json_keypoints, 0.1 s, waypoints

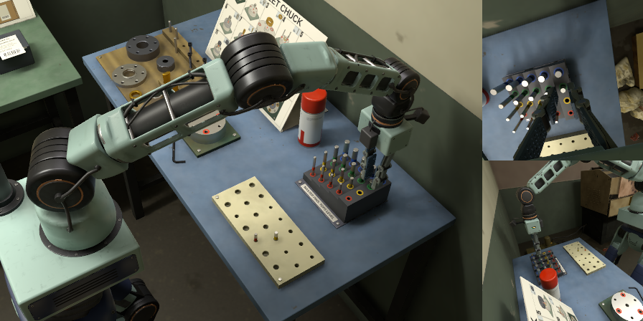R 648 -120 90, 1 1 -100, -1 -100 -1, 22. Base. Camera -52 -704 1080, 35 58 -74, 85 -52 -1
{"arm": {"points": [647.0, -120.9, 209.5, 648.5, -99.1, 89.6, 648.3, -141.2, 89.4]}, "base": [0.0, 0.0, 0.000]}

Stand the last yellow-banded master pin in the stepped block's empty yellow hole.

{"arm": {"points": [596.2, -116.9, 239.2, 597.8, -95.1, 119.4, 598.0, -137.1, 119.1]}, "base": [-0.5, 0.3, 0.000]}
